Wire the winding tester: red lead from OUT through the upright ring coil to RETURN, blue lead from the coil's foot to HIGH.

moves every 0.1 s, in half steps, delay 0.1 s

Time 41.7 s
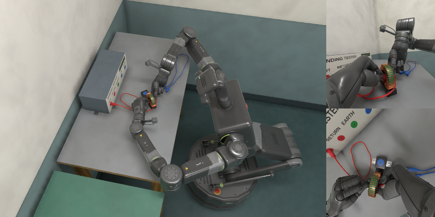C554 R488792474481556420473576559000t514535623i516557624m506544571r490541563l479539556e536761566 L481793470537557573538563432000t509446618i518457621m506454564r490457556l478458551e511775353

Ri501492498m500500497 L508496496t508489495i504514493m500499497r500499498l500499498
Rt503512496m500500497r500500497l500500498 Lt506496499i502506498r500499498
Ri502490497m500500497l500500498 Lt506504501i502499501m500499498r500499498l500499498
Rt503513496i502489496m500500497r500501497 Lt504508503i500496502m500501499r499499500l500499500
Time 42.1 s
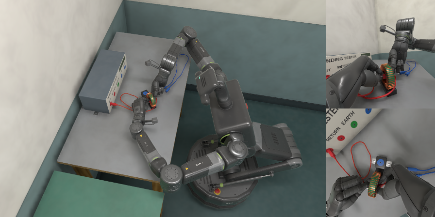C554 R488793474481556420473576559000t513535623i516557624m506544567r490540559l479540553e536761567 L480793470537557574539563432000t511447619i522454624m506453561r490456554l478457549e511775353

Rt504516495i502488495m500500497l500501498 Lm500503502r500501502l501501503
Rt504517494i502486494m500500497 Lt502506502i499497501m500503504r500502504l501502504
Rt504518494i502485494m500501498r500501499 Lt503506502i501497501m500502504
Rm500501498l500501499 Lt503511502i501493502m500501506r500501503l501502504
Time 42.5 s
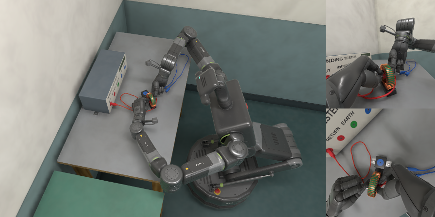C554 R488793474481556420473576560000t513535623i516556624m506544564r490542557l479541551e537761567 L481793470537557573538563432000t509451620i520453624m506456565r490458557l478459552e511775353

Rr499501499 Lt503516502i500488503m500500506r500501507l500501503
Lt503516502i500486503m500500506l501502506
Lt503511502i499491501m500500506r500500504l500501504
Lt504507502i498492500r500500502l500501504
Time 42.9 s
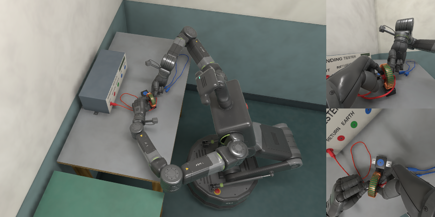C554 R488793474481556420473576560000t514536623i516557625m506545562r490542556l478542551e536761567 L481793470538557573538563432004t512467622i520442627m506456572r490459564l479461558e511775353

Lt504504502i497493499r500500502l500500502
Lt504502502
Lt505502502i498496499r500501501
Lt504502501i498499499
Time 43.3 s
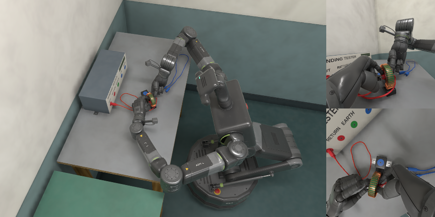C554 R488792474481556420473576560000t514536623i516557625m506545562r490542556l478542551e537761567 L481792469538557573538563432006t513468623i517438625m506456574r490459566l478461560e511775353

L500498498t503496499i500505499m500500499r500500499l501500499
L490498495t503490497i502512497m500500497r500500497l501500497
L482498493t503482494i503519494
L480498491t502484494i502516494m500500497r500500497l501500497
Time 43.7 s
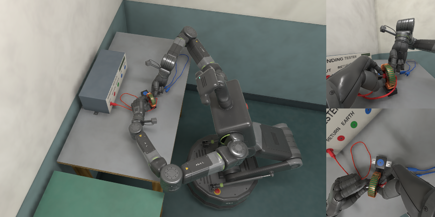C554 R488792475481556420473576559000t515536623i516557625m506545562r490542556l478542551e537761567 L479792469538557573538563432000t515460622i518449622m506456572r490460564l479461557e511775353

L486498493t500508503i498490504m500500502r500500502l500500502
L494498496r500500502l500500502
Lt500508503i498490503
Ri503484493r500501499 Lm500500501r500500501l500500501
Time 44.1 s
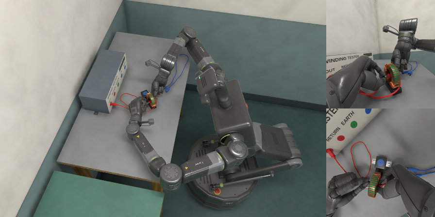C554 R488793474481556420473576560000t515537623i516557625m506545562r490542556l478542551e536761567 L477793468538557573538563432003t515466624i516441625m506456574r490460565l479461559e511775354

Lr500500501
hold
hold
L502498500
Rt501517494
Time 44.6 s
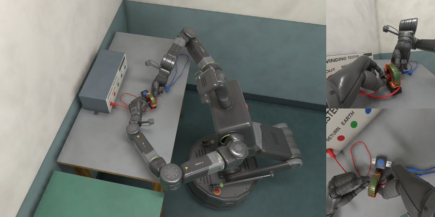C554 R488793474481556420473576560000t515536624i516557624m506545562r490543556l478542550e536761567 L477793468538557573538563432006t515468625i515439626m506456574r490460566l479461559e511775354

hold
hold
R502500498500506502500 L504496496502500504500
R504502500500512502500 L506494492506502508500
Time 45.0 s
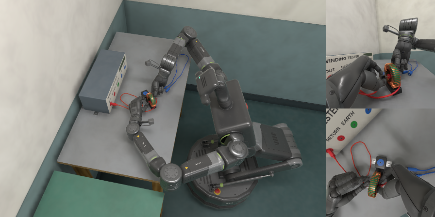C554 R487793474480556420473576560000t514536624i516557624m506545562r490543556l478542550e536761567 L477793468538557573538563432006t515468625i515439626m506456574r490460566l479461559e511775354

R504502498498518502500 L509492490507502514500
R504500498498520502500 L509494490507502516500
R504502498500518502500 L507494490507502514500
R502502500500514502500 L507494490505504510500
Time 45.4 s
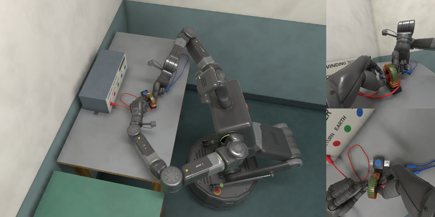C554 R488794475468555423481576562000t514536624i516557624m506545562r490543556l478542550e536760566 L478792467532557576529570435006t515468625i515439626m506456574r490460566l479461559e512778352

L504496494504502506500
R502498498500502502500
hold
hold
